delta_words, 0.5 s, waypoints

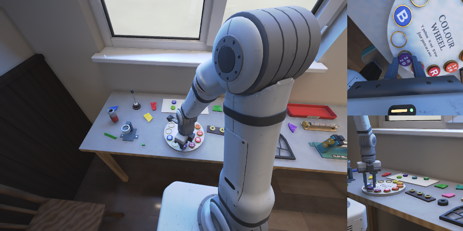R 53 638 351, 0 100 -2, 54 1 84, 31. Camera 1442, 0 76 65, 100 0 0

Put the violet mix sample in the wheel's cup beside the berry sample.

R down 7 tipaway 0 close 4
